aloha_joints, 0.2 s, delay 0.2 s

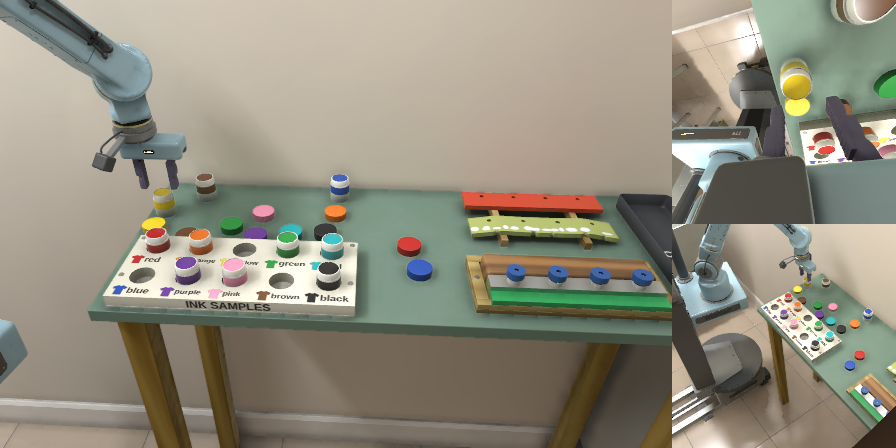R joints 33 22 2 116 -14 49 -55, 432 -224 76, 1 0 -100, 20 -98 0, 42. Torso joints 455. Base. Camera -274 -748 535, 80 20 -56, 24 -97 0
[0.575, 0.376, 0.039, 2.022, -0.237, 0.853, -0.953, 0.59, 0.455, 0.000, 0.000, 0.000]

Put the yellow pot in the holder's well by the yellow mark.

[0.548, 0.404, 0.040, 2.005, -0.243, 0.846, -0.919, 0.59, 0.455, 0.000, 0.000, 0.000]
